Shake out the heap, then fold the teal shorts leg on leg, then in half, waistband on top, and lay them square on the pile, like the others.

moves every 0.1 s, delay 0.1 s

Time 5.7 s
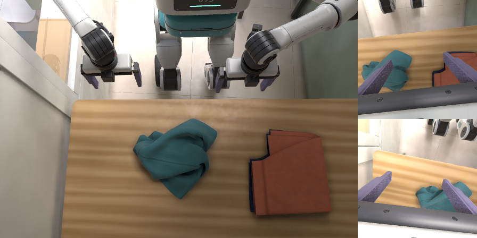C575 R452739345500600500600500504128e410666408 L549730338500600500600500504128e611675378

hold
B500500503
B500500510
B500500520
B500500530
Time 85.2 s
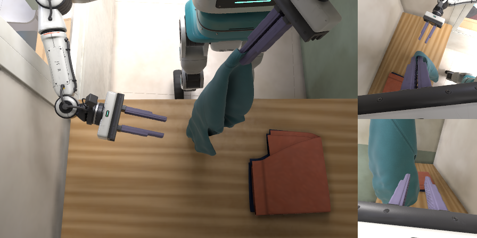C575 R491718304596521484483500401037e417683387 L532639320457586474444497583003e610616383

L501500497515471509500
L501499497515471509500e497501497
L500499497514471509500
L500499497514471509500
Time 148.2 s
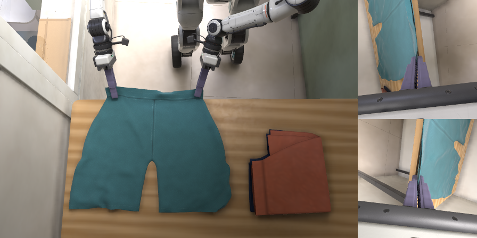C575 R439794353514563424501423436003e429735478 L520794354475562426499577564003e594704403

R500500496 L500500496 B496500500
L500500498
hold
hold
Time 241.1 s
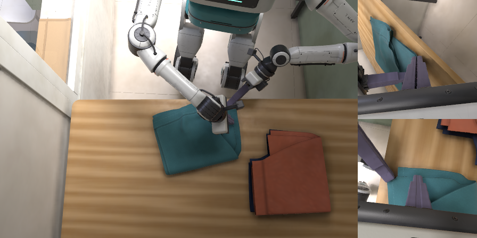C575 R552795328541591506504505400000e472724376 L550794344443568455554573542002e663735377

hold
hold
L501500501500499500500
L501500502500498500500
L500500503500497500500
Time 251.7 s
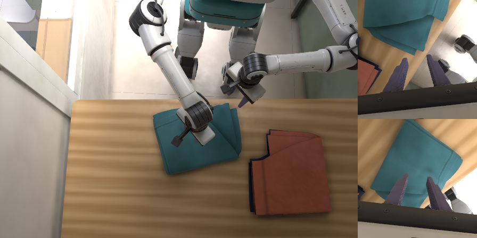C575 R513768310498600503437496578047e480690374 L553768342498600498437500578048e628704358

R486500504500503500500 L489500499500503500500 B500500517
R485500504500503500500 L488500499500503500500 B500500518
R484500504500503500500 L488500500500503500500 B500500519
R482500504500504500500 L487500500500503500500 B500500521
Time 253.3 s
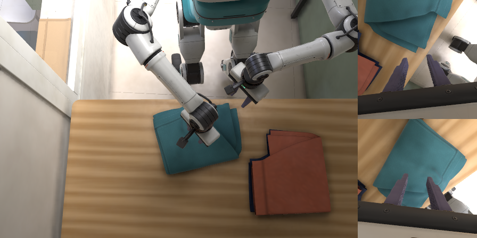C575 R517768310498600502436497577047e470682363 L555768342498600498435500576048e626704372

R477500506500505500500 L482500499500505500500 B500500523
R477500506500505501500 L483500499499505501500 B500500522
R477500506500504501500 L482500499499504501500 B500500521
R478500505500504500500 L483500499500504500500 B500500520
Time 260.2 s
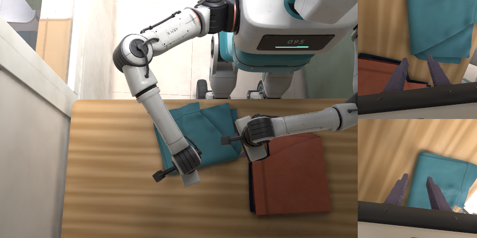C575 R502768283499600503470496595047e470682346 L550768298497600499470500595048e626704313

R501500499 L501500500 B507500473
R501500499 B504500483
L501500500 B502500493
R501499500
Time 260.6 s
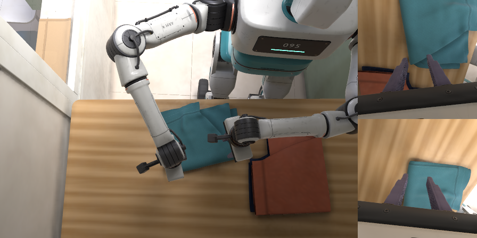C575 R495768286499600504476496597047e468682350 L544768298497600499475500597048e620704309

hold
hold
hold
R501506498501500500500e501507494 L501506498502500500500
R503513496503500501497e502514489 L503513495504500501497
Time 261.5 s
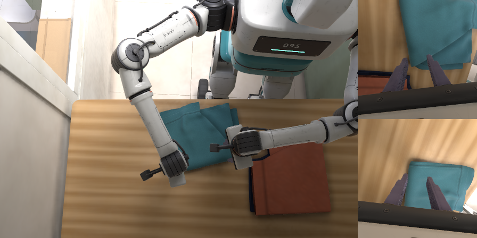C575 R497777283498599512476488596045e471692341 L546778295495599509476490597045e622712308

R502522498505501502500 L502521497507500501500
R501520500504501501500 L501519499506500501500
R500518501 L500518501
R500517501 L500517501
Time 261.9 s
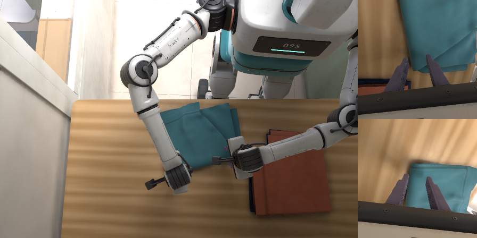C575 R498786282496598519478480595044e475695336 L547786293493598518477481595045e621717309

R500515501500500500497 L499515501500500500497
R500513501 L499513500
R499510500 L500510500
R500508500500500500497 L500508500
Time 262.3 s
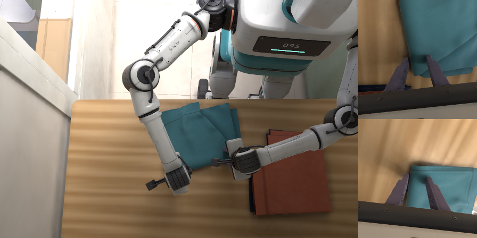C575 R498793283496598520478480595041e476699335 L547793294493598519478480595045e621721309

R500506500 L500506500
R500505500 L500505500
hold
R500501500 L500502500
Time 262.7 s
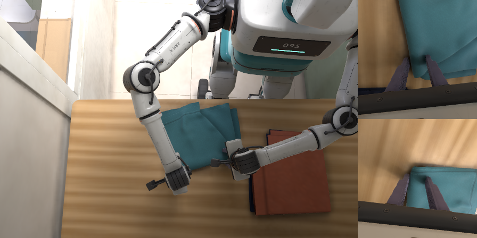C575 R498795283496598520478480595041e476700334 L547795294493598519477480595042e620722309

R500501500
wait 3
R500501500500500500495 L500501500500500500494
hold
hold
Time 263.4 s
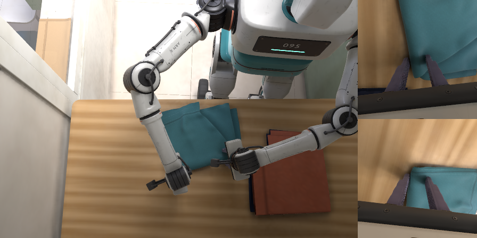C575 R498796283496598520478480595037e476700334 L547795294493598519477480595042e620722309

R499501500500500500497
R499501500499500500490
hold
R500501500500500500503 L500501500499500500495
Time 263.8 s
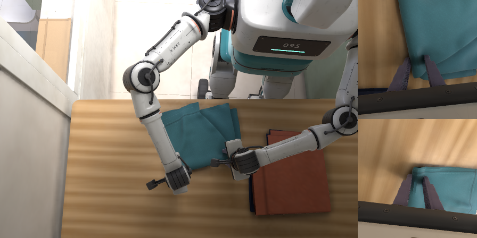C575 R498795283496598519478480595027e476700335 L547796294493598519478480595036e620722310

R500501501 L500501501
R499501502500500500495 L500501502499500500495
R499501503499500500500e493503506 L500500503
R499500504497500499495e491501507 L500500503498500499495
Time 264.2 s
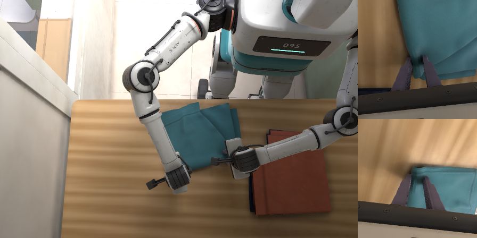C575 R497795283495598519478480595031e475700335 L546795295493598518478481596027e621722309

R499499504497500499495e491497509 L499500504497500499500
R499499504497500499495 L499500504496500499495
R499499504497500499495 L499499504497500499500
R499498504497500499500 L499499504497500499495
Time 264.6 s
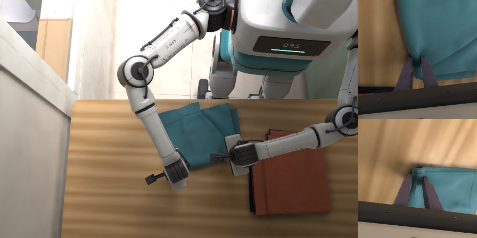C575 R497795285497599514477485596019e472699338 L546795296494599514477485596019e622721309

R499499503497500500495 L499499503497500499500
R499499502498500500500 L500499503498500499495
R499499501 L500499502
R499499500500500499495 L500500501499501500496
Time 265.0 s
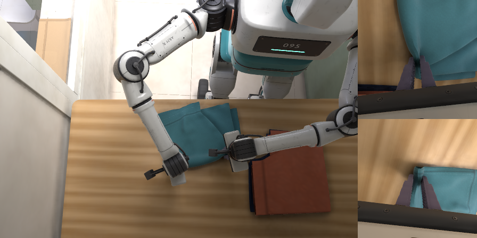C575 R497794286497599510477489597021e469698342 L546794297495599510477489597013e622720309

R500499500
R500500500500500500495 L500501501500500500496
R500500500500500500495
hold
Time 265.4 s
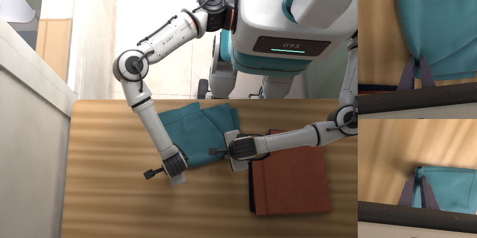C575 R497794286498599510477489597016e468698342 L546794297495599509477490597013e622719309

hold
R500501500500500500497
hold
hold
hold
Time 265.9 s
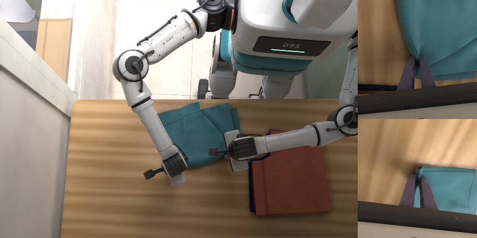C575 R497794286498599510477489597012e468698342 L546794297495599509477490597013e622719309

R500500500500500501505
R499500500500500501505
R499500500500500500500
hold
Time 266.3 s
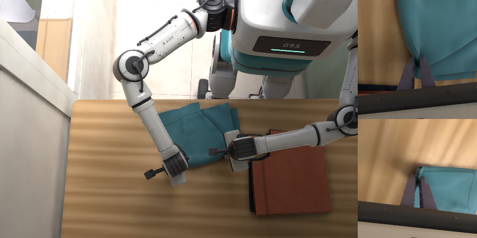C575 R497794286497599510477489597010e468698342 L546794297495599509477490597013e622719309

R500501500
hold
hold
R500495501500501500500 L500495501
R500489502 L500489502501501500500
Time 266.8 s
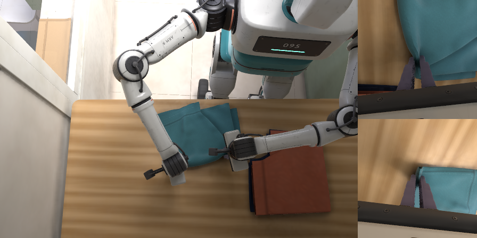C575 R497794286498599510477489597010e468698342 L546793297495599509477490597013e622719308

R499482503501501500500 L500483503502501500500
R499478503 L499478503502501500505
R499476503501500501500 L499476503502500500500
R500476503 L499475504503500500500
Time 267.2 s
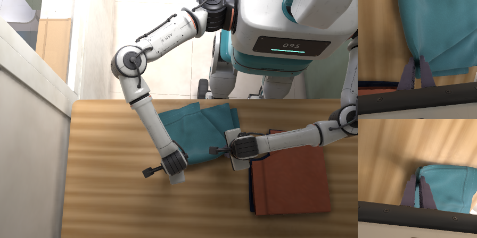C575 R496785287498599511478489597010e467695345 L546786298495599512479487597012e622715308

R500475503502500500500 L499475504503500500500
R499476503 L499477503502500501500
R499481503 L499481502502500501500
R500487503501500500500 L500486502
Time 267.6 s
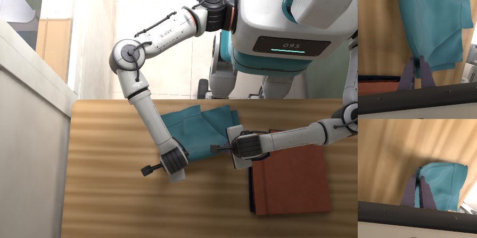C575 R496775289497599513478487597010e466691347 L545775300494599515478484596012e622711308

R500493501 L500492501
hold
hold
hold
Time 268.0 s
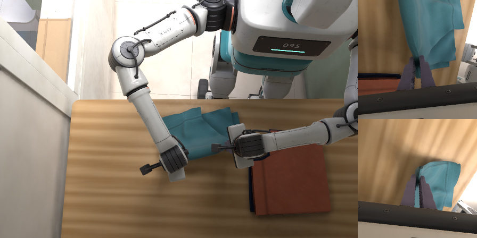C575 R496773289497599514478486597010e467690347 L545772300494598516478483596012e622710308

hold
R500491501 L500491501
R500480502499500500500 L500480502
R500468502498500500500 L500468503
R499461503498499500500e499484510 L499461504
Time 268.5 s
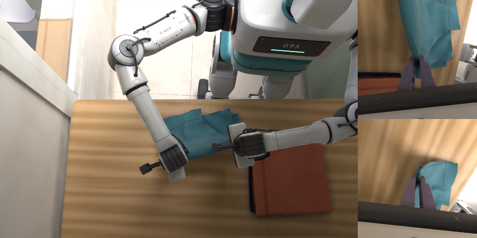C575 R496767290497599512478487597010e466688349 L545767301494598516478483596012e622706308

R499459503e500483510 L499460505501499500500
R499461503499499500500e500486509 L499462505
R498464502498499499500e500489507 L498464504502499500500
R498466501498498499500 L498466504502498500500
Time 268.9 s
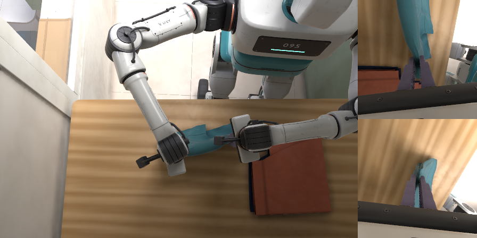C575 R496750291498600509477490597010e465682353 L545750303493598517477482596012e620697310

R498469501 L498469504502498500500e494481506
R499471501499498500500 L498471505501498500500e495478507
R499473499498496500500 L497473505501496501500e497481506
R498475497498494500500 L495474507502494501500e497485506
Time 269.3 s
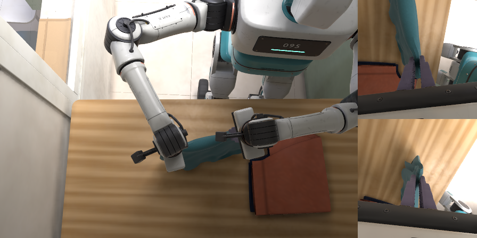C575 R495738291498600507474493596010e466679355 L544738304492598519475480595012e619691312

R499476494499491500500 L494475509503492501500
R499476492499489500500 L492477511503489501505
R500479491499487500500 L491480512504487501500
R500483490498486500505 L490483512504486502500
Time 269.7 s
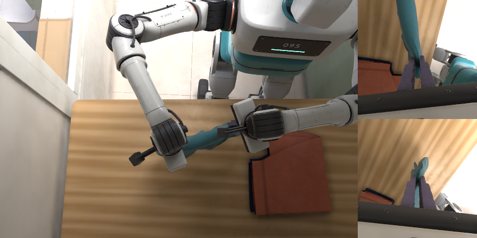C575 R495727289498600505462495592010e468675354 L541727308488597521463476590012e617685314

R501489491499486500500 L489488512504487502505
R502493492499487500500 L490493511503488502500
R502496493500488500500 L490496510503488502505
R502497494500489500500 L491497509503488503500
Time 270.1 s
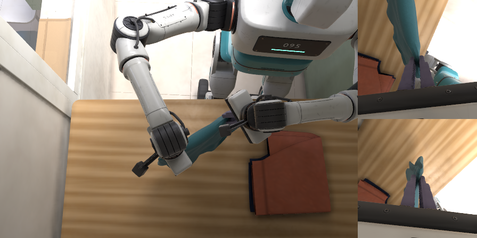C575 R495721285498600503442496582009e472674351 L536721314481595523445470578011e618683315

R502498494500489500500 L490497509503489503500
R503498494500489500500 L490498509503489503500
R503498494500489500500 L489498509503489503505
R504498495500488500500 L489498509503489503500
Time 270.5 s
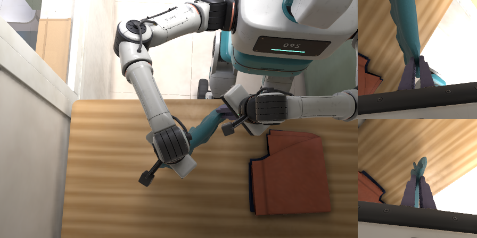C575 R496721282498600503431496572009e473674349 L532721317474594524435465568011e620683314

R504498495500488501505 L489498509503489503500
R504499495500489501500 L489498508502489503500
R505499496500489500500 L489499507502489503500
R505499496500489500500 L490499507502489504500
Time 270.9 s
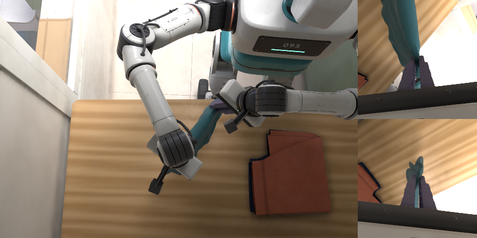C575 R498720280496600503419495559009e476674346 L527720321466591522426460554010e621682314

R504499497500491501500 L492499505502491503505
R503499498500494501500 L494499503502494502500
R502500499500496500500 L496500503501497501500
hold
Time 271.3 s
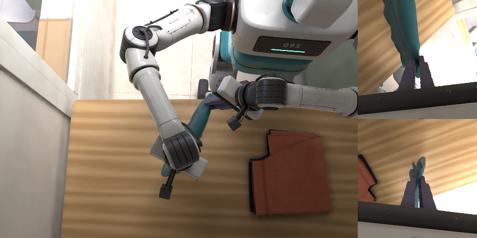C575 R500720279495600502412495547009e477674345 L523720323459589519421455542010e623682313

hold
R500499500
hold
hold
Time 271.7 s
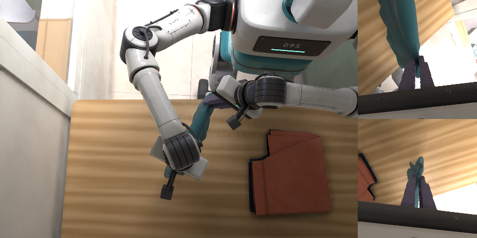C575 R500720279496600502412495547009e477674345 L523720323459589519421455542010e623682313

hold
hold
hold
hold
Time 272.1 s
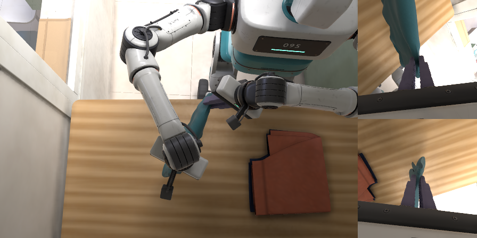C575 R500720279496600502412495547009e477674345 L523720323459589519421455542010e623682313

hold
hold
hold
hold
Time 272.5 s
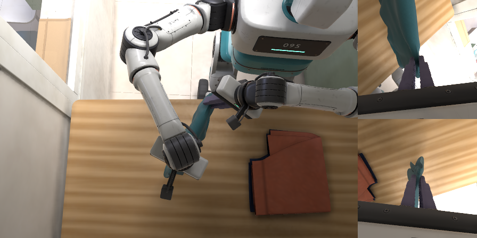C575 R500720279496600502412495547009e477674345 L523720323459589519421455542010e623682313

hold
hold
hold
B500500506
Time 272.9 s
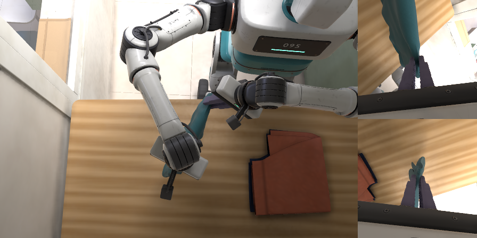C575 R500720279496600502412495547009e477674345 L523720323459589519421455542010e623682313

B500500518
B500500532
L502499499 B500500545
R502500499 B500500557
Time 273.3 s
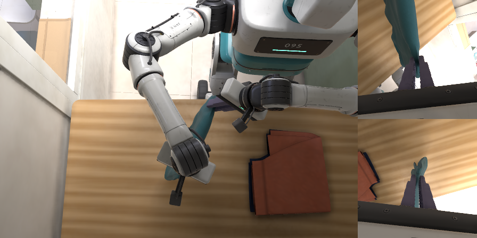C575 R506720275496600502409495542009e480674339 L527720320458589517419455538010e627682315

L501499500500499500505 B500500565
L501500500 B500500571
L501500500500500500500 B500500573
B500500572
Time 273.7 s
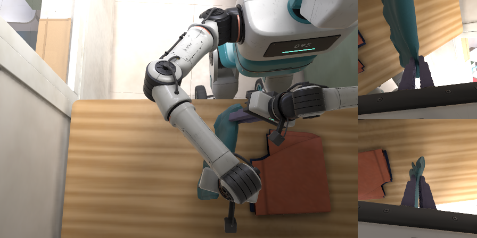C575 R532720261495600502403495524009e494674320 L544720310456589508413455521010e643682325

R500499500 L500499500500500500505 B500500567
B500500561
L499499501500500500505 B500500551
R499499500499500500505 B500500539
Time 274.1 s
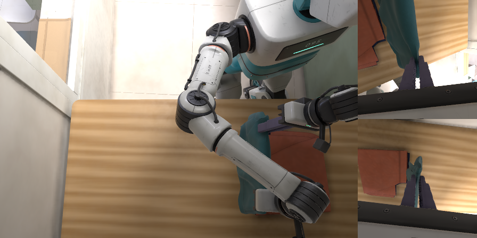C575 R565720252495600500400495501009e516674300 L565720303455589498411455501009e659682340

B500500525
B500500511
R498500500 L499500500
hold
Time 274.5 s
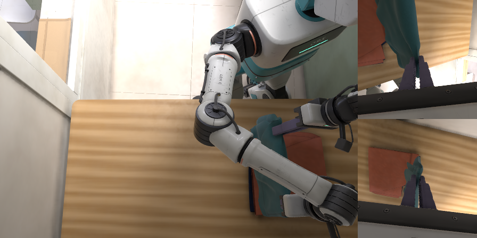C575 R574720251494600499400494495009e521673297 L571720301455589495411454496009e662682344

hold
hold
hold
hold
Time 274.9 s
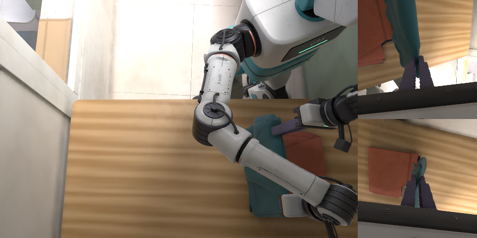C575 R573720251495600499400495495009e520674297 L571720301455589495411455496009e662682344

hold
hold
hold
hold
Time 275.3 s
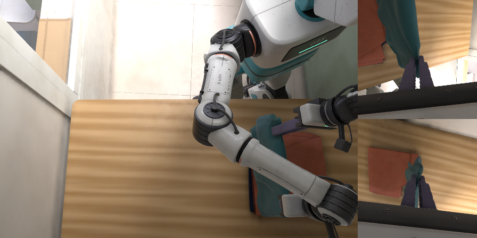C575 R573720251495600499400495495009e520674297 L571720301455589495411455496009e662682344

hold
hold
hold
hold
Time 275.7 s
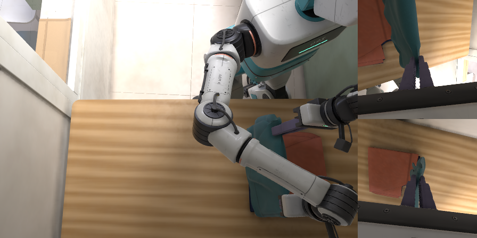C575 R573720251495600499400495495009e520674297 L571720301455589495411455496009e662682344

hold
hold
hold
hold
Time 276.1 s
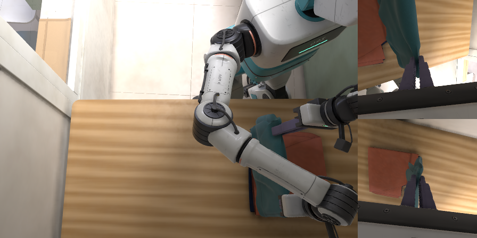C575 R573720251495600499400495495009e520674297 L571720301455589495411455496009e662682344

hold
hold
hold
hold
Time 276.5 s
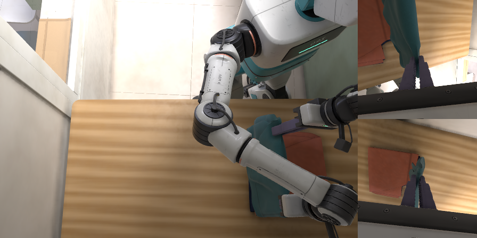C575 R573720251495600499400495495009e520674297 L571720301455589495411455496009e662682344

hold
hold
hold
hold
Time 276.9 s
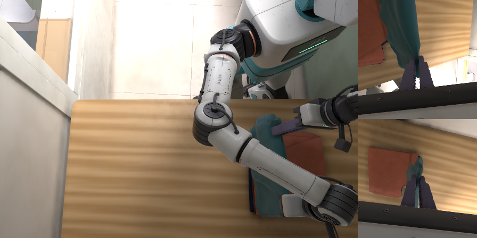C575 R573720251495600499400495495009e520674297 L571720301455589495411455496009e662682344

hold
hold
hold
hold
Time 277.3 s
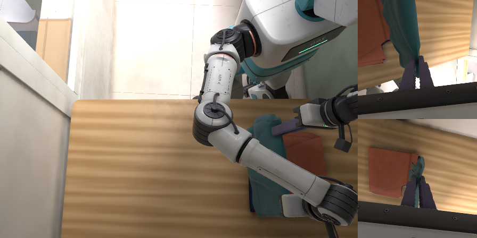C575 R573720251495600499400495495009e520674297 L571720301455589495411455496009e662682344

hold
hold
hold
hold
